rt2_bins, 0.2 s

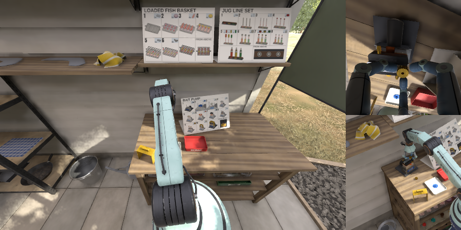R 35 -664 124, 0 0 -100, -98 18 0, 29, tips 0 -23 133, 20 11 132, -19 11 133. Base. Head -90 38. Camera -26 123 718, 0 -79 -61, -100 0 0

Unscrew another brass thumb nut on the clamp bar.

0 128 128 128 128 127 46 202 128 128 128 128 128 128 128 128 128 128 128 128 128 128
